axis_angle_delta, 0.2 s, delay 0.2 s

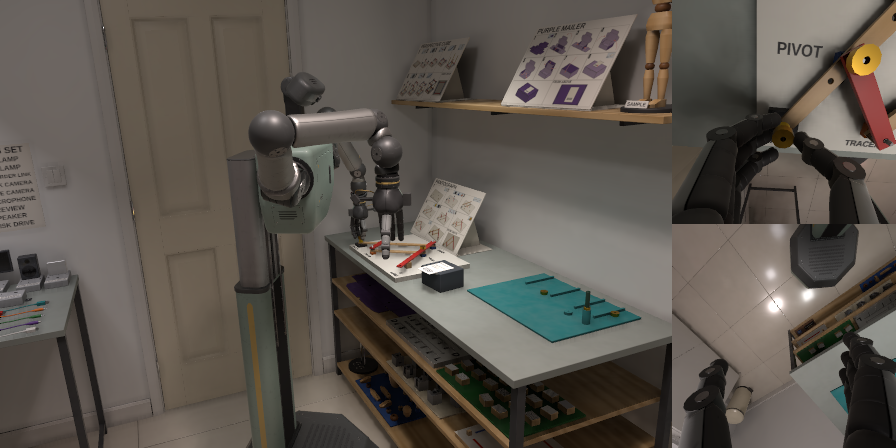R 378 -346 374, 0 -1 -100, 0 100 -1, 126, tips 0 -75 145, 23 74 147, 0 74 147, -23 74 147. L 118 698 70, 0 -1 -100, 54 -84 1, 23, tips 0 19 145, 23 -13 145, 0 -21 148, -23 -12 145. Base. Camera 540 -1654 800, -21 94 -27, 98 21 -5

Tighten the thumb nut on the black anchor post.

right position: 0.0 0.0 0.0
left position: 0.0 0.1 0.0; rotation: 0.28 0.06 0.96 0.1; gripper: 3.5; thumb: 0.0 0.7 -0.1; index: 0.0 -1.0 0.1; middle: 0.0 -0.4 -0.1; ring: 0.0 -1.1 0.1
base: 0.0 0.0 0.0
